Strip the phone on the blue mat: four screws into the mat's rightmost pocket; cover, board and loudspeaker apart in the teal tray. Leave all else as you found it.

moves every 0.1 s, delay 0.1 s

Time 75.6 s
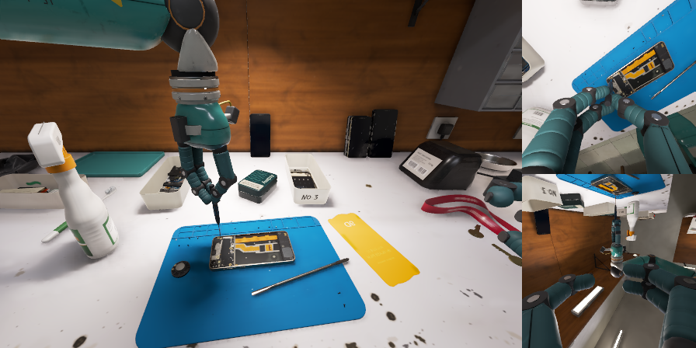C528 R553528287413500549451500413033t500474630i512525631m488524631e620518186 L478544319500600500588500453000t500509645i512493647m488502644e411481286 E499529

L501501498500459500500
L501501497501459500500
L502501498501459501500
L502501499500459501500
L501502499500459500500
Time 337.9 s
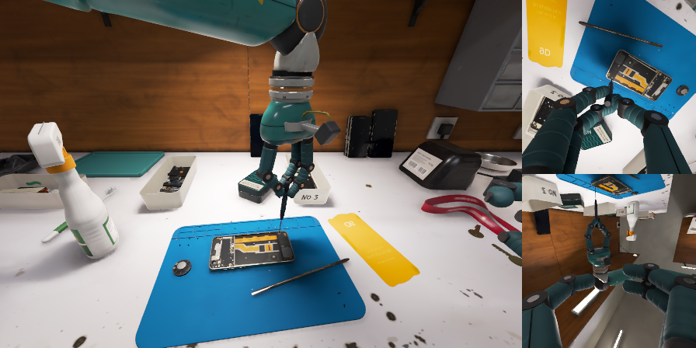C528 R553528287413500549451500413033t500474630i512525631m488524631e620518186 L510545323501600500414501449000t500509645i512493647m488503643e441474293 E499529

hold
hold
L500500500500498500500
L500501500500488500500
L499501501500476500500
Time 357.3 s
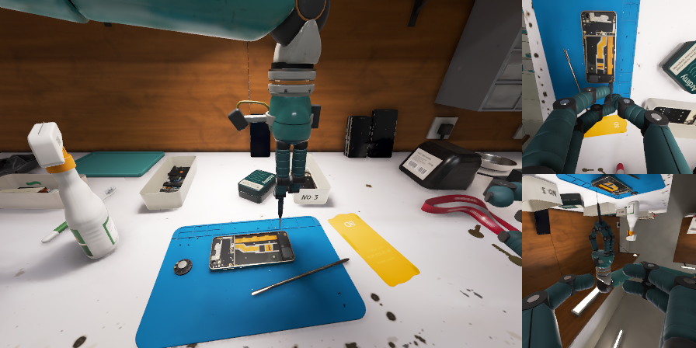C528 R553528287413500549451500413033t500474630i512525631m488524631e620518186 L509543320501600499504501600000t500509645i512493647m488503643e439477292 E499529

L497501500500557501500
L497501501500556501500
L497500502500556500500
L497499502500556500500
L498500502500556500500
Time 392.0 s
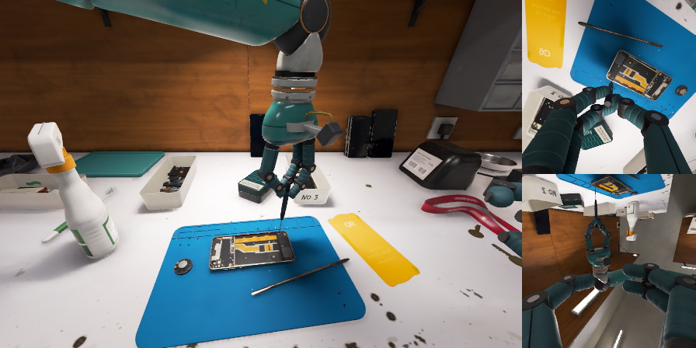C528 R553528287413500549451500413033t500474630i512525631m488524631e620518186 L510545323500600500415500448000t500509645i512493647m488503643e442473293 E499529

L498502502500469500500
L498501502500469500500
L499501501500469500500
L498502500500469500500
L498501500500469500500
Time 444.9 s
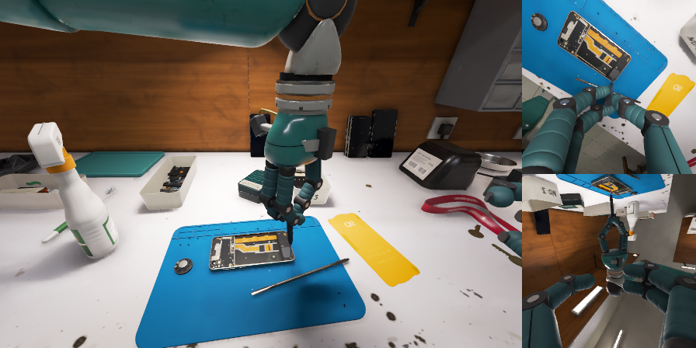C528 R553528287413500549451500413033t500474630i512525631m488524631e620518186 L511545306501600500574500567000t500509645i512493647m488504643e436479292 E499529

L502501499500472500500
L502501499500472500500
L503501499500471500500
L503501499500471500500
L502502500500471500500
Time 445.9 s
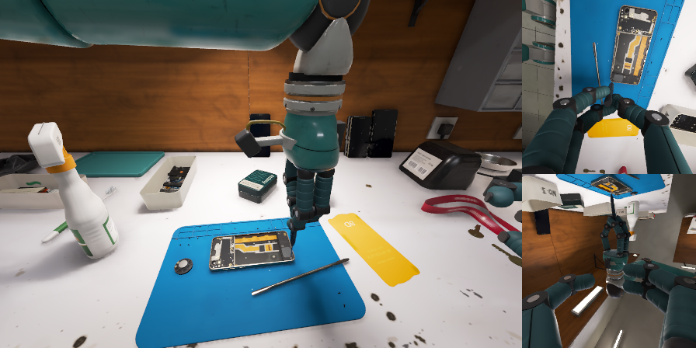C528 R553528287413500549451500413033t500474630i512525631m488524631e620518186 L513545305501600500475500597000t500509645i512493647m488504643e438483291 E499529

L502501501500472500500
L502501502500472500500
L502502502500471500500
L502501502500471500500
L501501502500471500500
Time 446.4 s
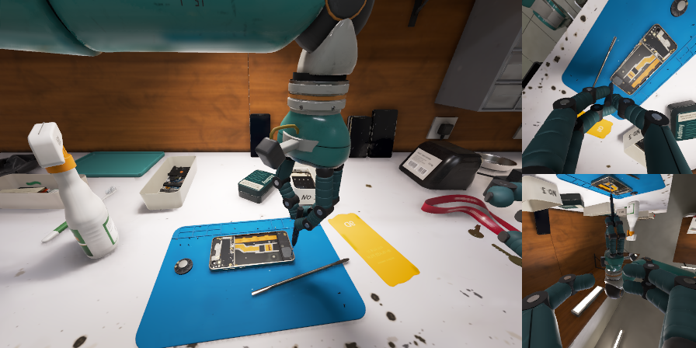C528 R553528287413500549451500413033t500474630i512525631m488524631e620518186 L514545306500600500429500570000t500509645i512493647m488504643e440485291 E499529

L501502502500471500500
L501501502500471500500
L500501502500471500500
L500501503500473500500
L500501502500482500500
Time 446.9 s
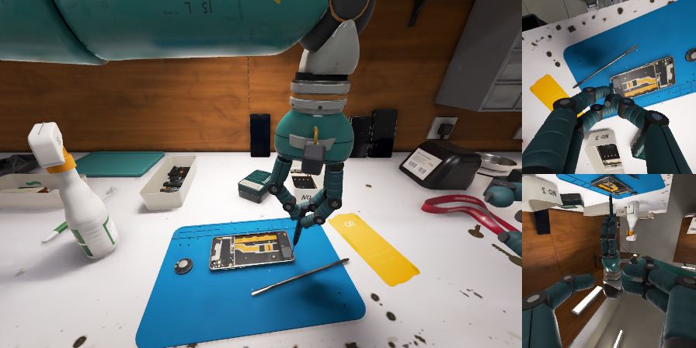C528 R553528287413500549451500413033t500474630i512525631m488524631e620518186 L514545307500600500403500523000t500509645i512493647m488504643e441487290 E499529

hold
hold
hold
L500497500
L500493500500504500500
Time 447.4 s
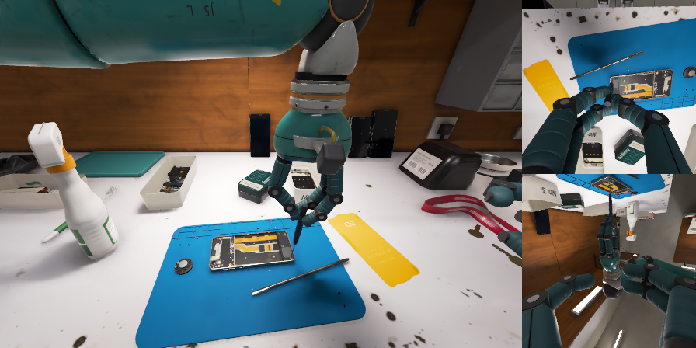C528 R553528287413500549451500413033t500474630i512525631m488524631e620518186 L514545308500600500400500507000t500509645i512493647m488504643e441488290 E499529

L499493499500524499500
L499497496500545500500
L499500496500554500500
L499500496500556500500
L498500497499556500500
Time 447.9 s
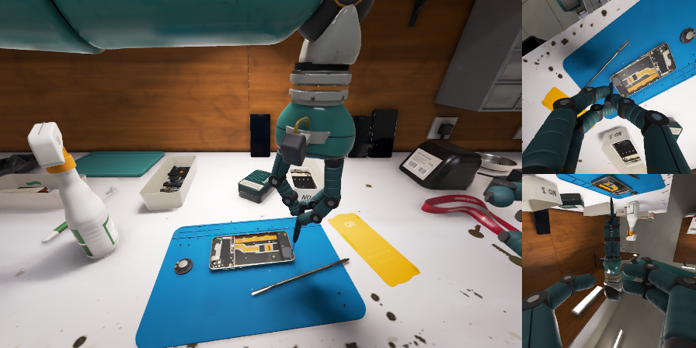C528 R553528287413500549451500413033t500474630i512525631m488524631e620518186 L514543306501600500419500558000t500509645i512493647m488504643e440485291 E499529

L496500497500556500500
L496500498500556500500
L496500499500556500500
L496500500500556500500
L496500500500556501500
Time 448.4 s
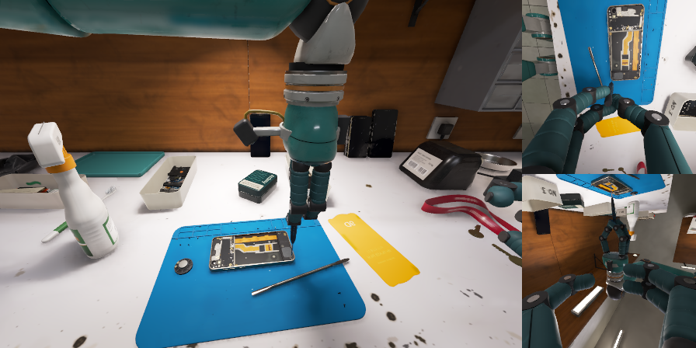C528 R553528287413500549451500413033t500474630i512525631m488524631e620518186 L512543305501600500510500600000t500509645i512493647m488504643e438481292 E499529

L497500501500556501500
L497500503499556500500
L496500503499556500500
L497500503500556500500
L499499504500556500500
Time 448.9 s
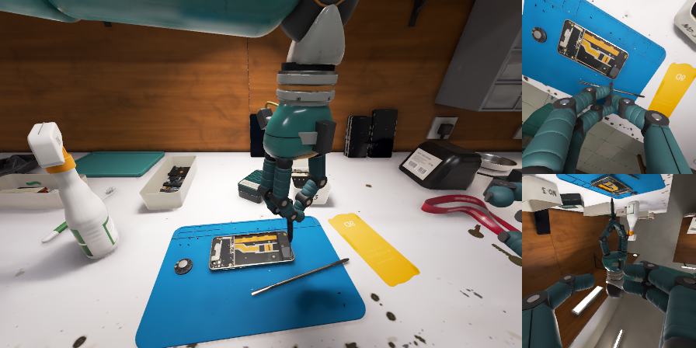C528 R553528287413500549451500413033t500474630i512525631m488524631e620518186 L510543306500600499591501541000t500509645i512493647m488504643e437477292 E499529

L499500504500556500500
L499500504500556500500
L500500504500556500500
L502500504500556500500
L503500504500556500500
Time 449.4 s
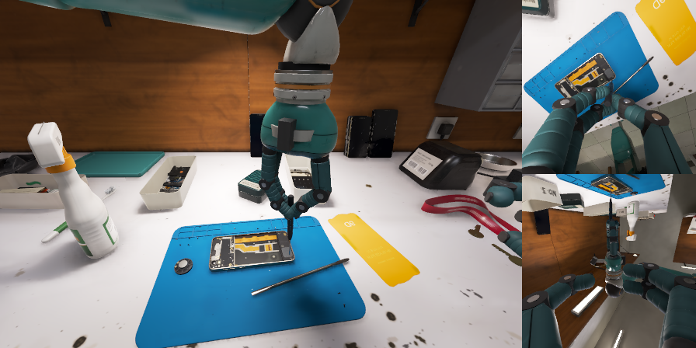C528 R553528287413500549451500413033t500474630i512525631m488524631e620518186 L510543308500600500581501442000t500509645i512493647m488504643e437475293 E499529

L503500503500557500500
L503500503499557500500
L504500502499556500500
L505500500500556500500
L505500498501556500500
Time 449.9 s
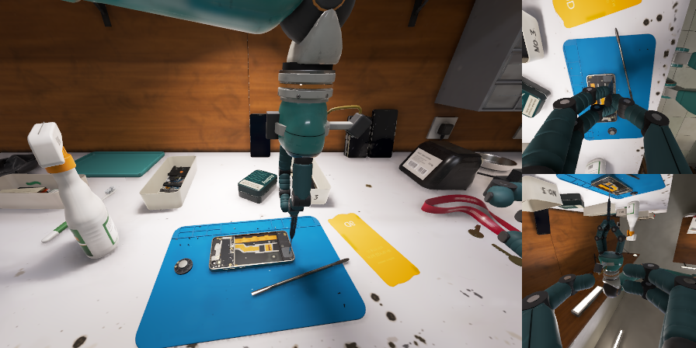C528 R553528287413500549451500413033t500474630i512525631m488524631e620518186 L511543310500600500490500401000t500509645i512493647m488504643e439473293 E499529

L504500499500556500500
L503500498500556500500
L503500497500552500500
L501500498500533500500
L500501500
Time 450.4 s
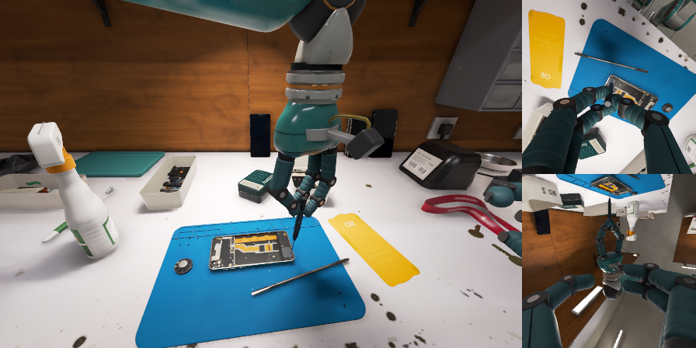C528 R553528287413500549451500413033t500474630i512525631m488524631e620518186 L514543309501600501410501457000t500509645i512493647m488504643e440472293 E499529

L500501500500502500500
hold
hold
hold
L500501500
L500502500
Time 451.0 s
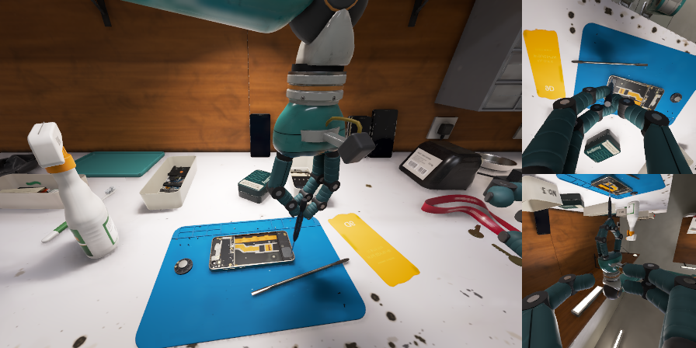C528 R553528287413500549451500413033t500474630i512525631m488524631e620518186 L514543308501600500405501467000t500509645i512493647m488504643e441472293 E499529

L500503499
L500503500
L500503500
L500503500
hold
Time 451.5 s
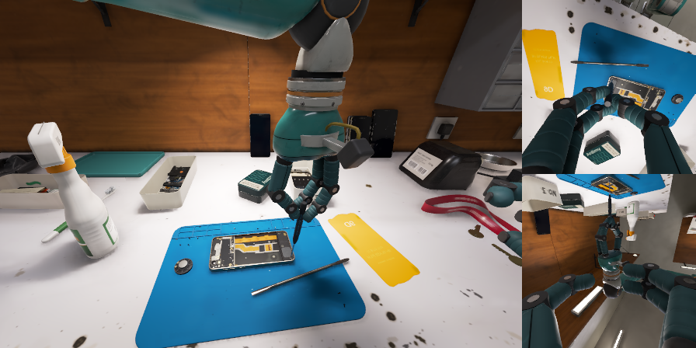C528 R553528287413500549451500413033t500474630i512525631m488524631e620518186 L514545308501600500405501467000t500509645i512493647m488504643e441473293 E499529

L500502500
L500503500
L500500500
hold
hold
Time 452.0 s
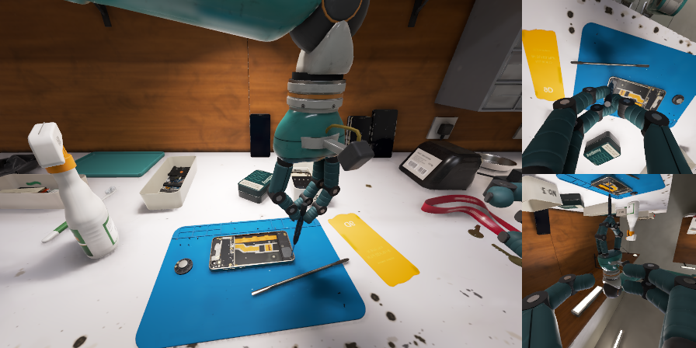C528 R553528287413500549451500413033t500474630i512525631m488524631e620518186 L514545308501600500405501467000t500509645i512493647m488504643e441473293 E499529

hold
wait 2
L500500500500499500500
L499500501500489500500
L499501502500478500500
L499502502500472500500
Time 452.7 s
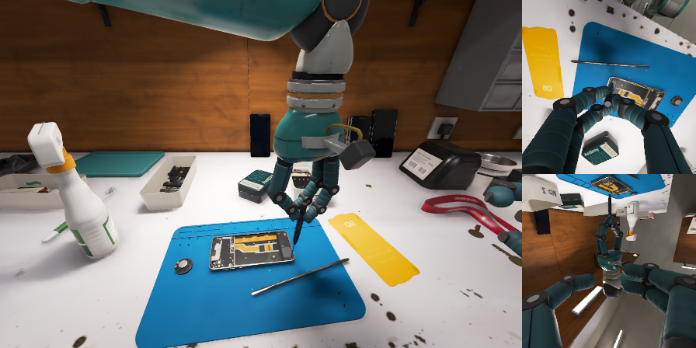C528 R553528287413500549451500413033t500474630i512525631m488524631e620518186 L514545308501600500408501461000t500509645i512493647m488504643e441473293 E499529

L499502501500471500500
L499502501500471500500
L498501501500471500500
L498501501500471500500
L498501501500471500500
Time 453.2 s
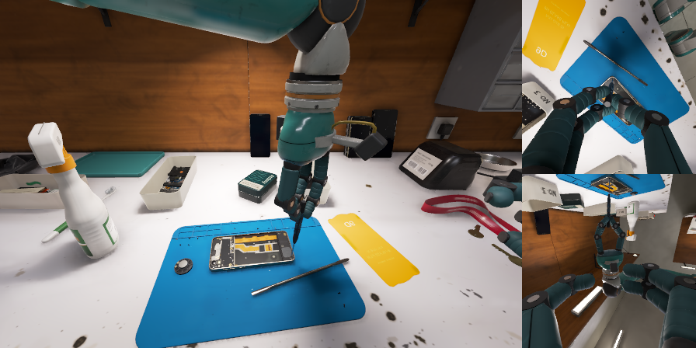C528 R553528287413500549451500413033t500474630i512525631m488524631e620518186 L513545309500600500440501420000t500509645i512493647m488504643e440474293 E499529

L498501501500471500500
L498501500500471500500
L498501500500471500500
L497502500500471500500
L496501499500471499500
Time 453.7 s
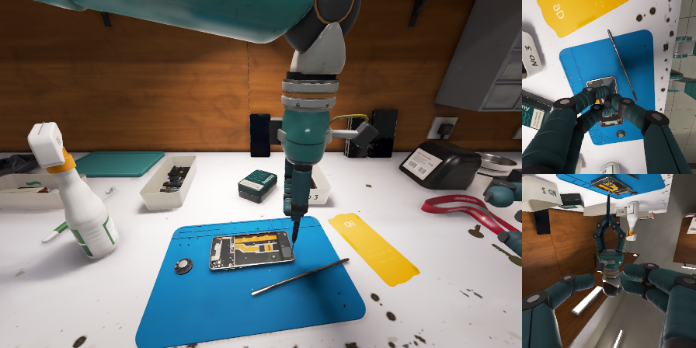C528 R553528287413500549451500413033t500474630i512525631m488524631e620518186 L512545310500600500491500400000t500509645i512493647m488504643e440474293 E499529

L497501499500471499500
L498502499500472500500
L498502499499472500500
L499501499499471500500
L499501498500471500500
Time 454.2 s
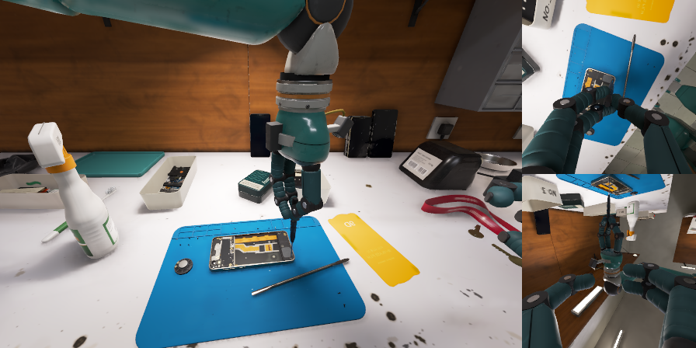C528 R553528287413500549451500413033t500474630i512525631m488524631e620518186 L511545309501600500543500410000t500509645i512493647m488504643e438475292 E499529

L499501498500471500500
L498501498500471500500
L498501498500471500500
L499501498500472500500
L500502498500472500500
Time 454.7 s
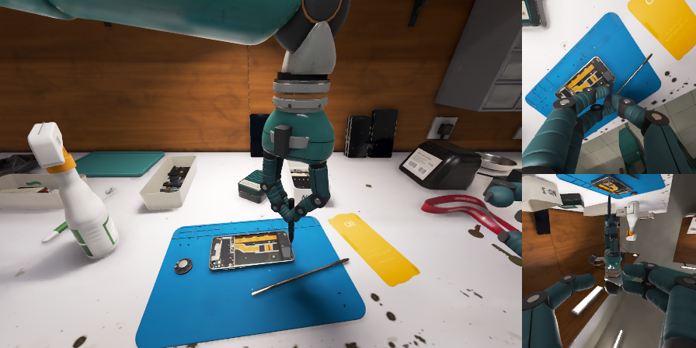C528 R553528287413500549451500413033t500474630i512525631m488524631e620518186 L510545309501600500584499446000t500509645i512493647m488504643e437476292 E499529

L500502497500471500500
L500501497500471500500
L499501498500471500500
L500501498500471500500
L501501498499473500500
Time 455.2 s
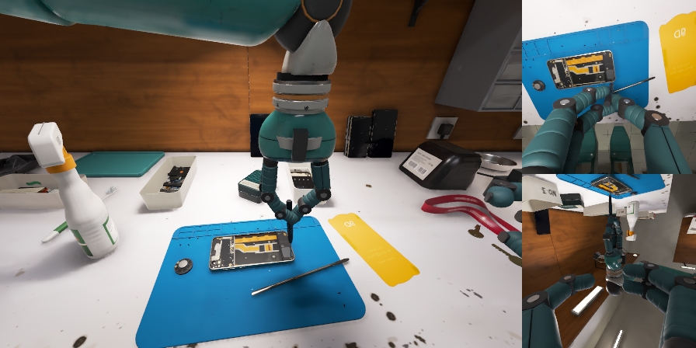C528 R553528287413500549451500413033t500474630i512525631m488524631e620518186 L510545307501600501600499497000t500509645i512493647m488504643e436478292 E499529

L501502499499483500500
L500502499500493500500
hold
hold
L500501500500500500500
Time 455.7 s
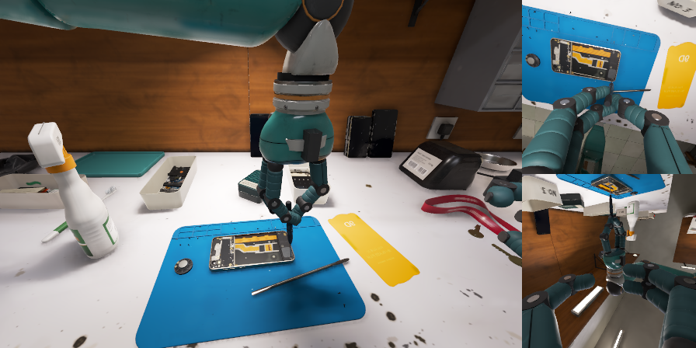C528 R553528287413500549451500413033t500474630i512525631m488524631e620518186 L510545307501600501597499524000t500509645i512493647m488504643e436479292 E499529

L500501499500490500500
L501502498500479500500
L501502498500473500500
L501501498499471500500
L502501498499471500500
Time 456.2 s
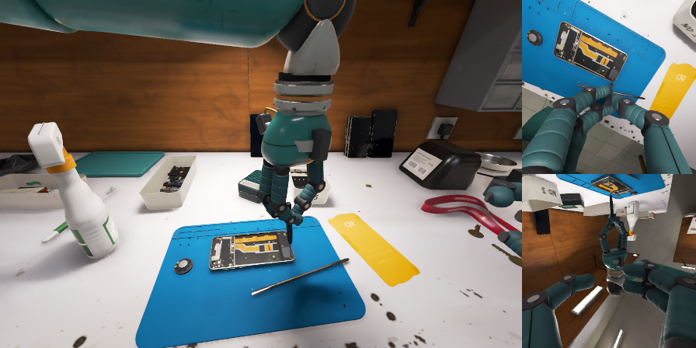C528 R553528287413500549451500413033t500474630i512525631m488524631e620518186 L510545306501600501584499554000t500509645i512493647m488504643e436479292 E499529

L502501498500472500500
L502501499500472500500
L502501498500471499500
L502501498500471499500
L502502499500471500500
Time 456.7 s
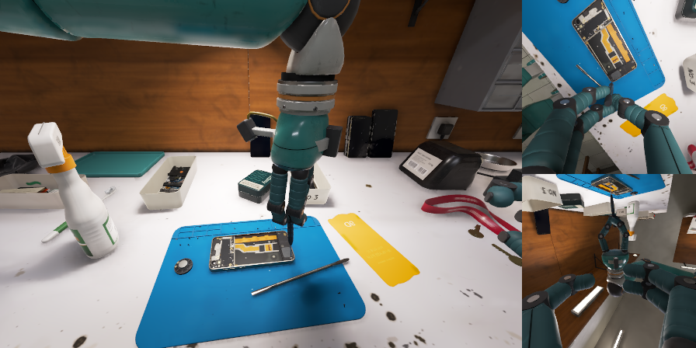C528 R553528287413500549451500413033t500474630i512525631m488524631e620518186 L511545306501600501544499590000t500509645i512493647m488504643e436481292 E499529

L503501499500472500500
L503501499500472500500
L503502500500471500500
L502501500500471500500
L502501500500471500500
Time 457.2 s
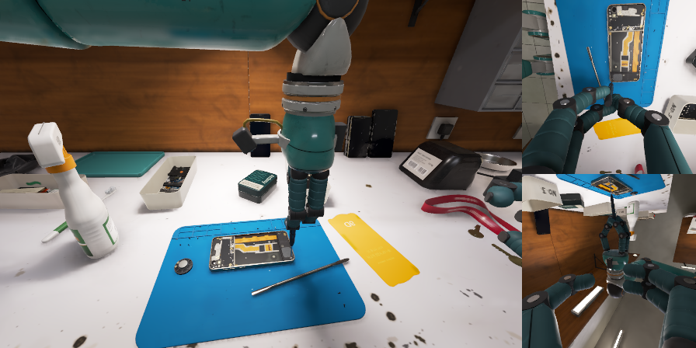C528 R553528287413500549451500413033t500474630i512525631m488524631e620518186 L512545305501600501492499600000t500509645i512493647m488504643e438483291 E499529

L502501501500471499500
L502501501500472499500
L502501501499472500500
L503501502499471500500
L502501502500471500500
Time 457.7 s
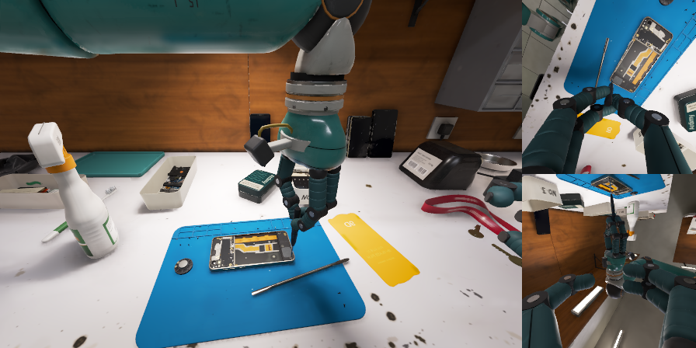C528 R553528287413500549451500413033t500474630i512525631m488524631e620518186 L513545306501600500442500581000t500509645i512493647m488504643e439485291 E499529

L502502502500471500500
L502501502500471500500
L501501502500472500500
L500502501500472499500
L500501502500471499500
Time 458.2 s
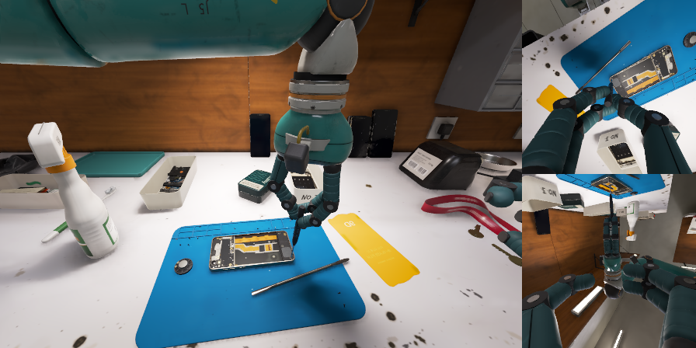C528 R553528287413500549451500413033t500474630i512525631m488524631e620518186 L514545307500600500408500540000t500509645i512493647m488504643e440488290 E499529

L500501502500472500500
L500501502500482500500
hold
L500502500
hold
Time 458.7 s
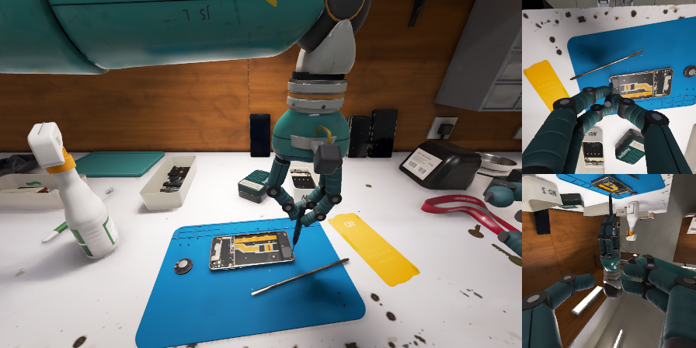C528 R553528287413500549451500413033t500474630i512525631m488524631e620518186 L514545308501600501400501508000t500509645i512493647m488504643e440489289 E499529

hold
L500497500
L500493500500504500500
L500493499500523500500
L499497497500545500500
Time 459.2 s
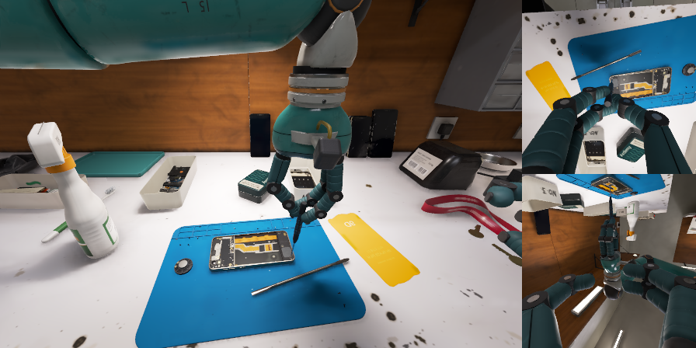C528 R553528287413500549451500413033t500474630i512525631m488524631e620518186 L514543307501600500401501514000t500509645i512493647m488504643e440489290 E499529

L499500496500554500500
L498500496500556500500
L498500497500556500500
L498500497500556501500
L497500498500556501500
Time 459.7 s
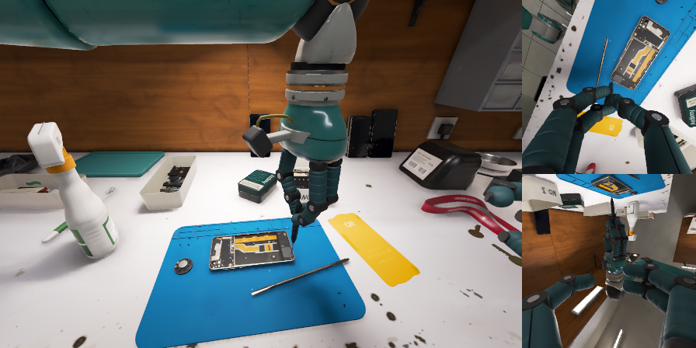C528 R553528287413500549451500413033t500474630i512525631m488524631e620518186 L513543306501600500459500591000t500509645i512493647m488504643e439484291 E499529

L496499499500556500500
L496500501499556500500
L496500501499556500500
L496500501500556500500
L497500502500556500500
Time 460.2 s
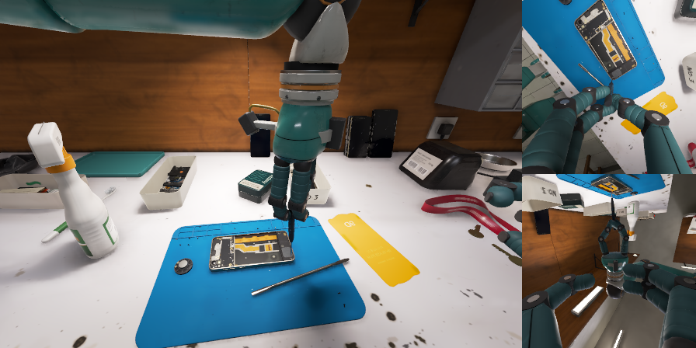C528 R553528287413500549451500413033t500474630i512525631m488524631e620518186 L511543305500600499559500581000t500509645i512493647m488504643e437480292 E499529

L498500503500556500500
L498500503500556500500
L498500503500556500500
L499500504500556500500
L500500505500556500500
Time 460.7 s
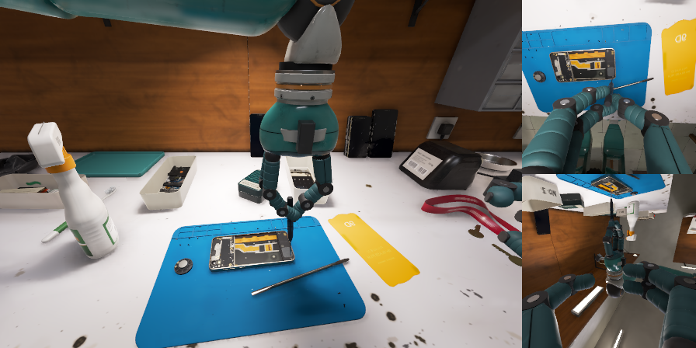C528 R553528287413500549451500413033t500474630i512525631m488524631e620518186 L510543307500600500599500490000t500509645i512493647m488504643e436477292 E499529

L501500504500556500500
L502500504499556500500
L503500504499556500500
L504500502500556500500
L504500501500556500500
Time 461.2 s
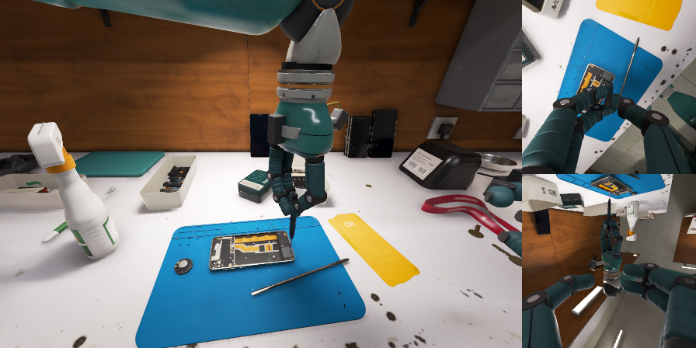C528 R553528287413500549451500413033t500474630i512525631m488524631e620518186 L511543309499600499541500409000t500509645i512493647m488504643e438475293 E499529

L504500500500556500500
L504500500500556500500
L504500499500556500500
L504500499499556500500
L503500498499556500500
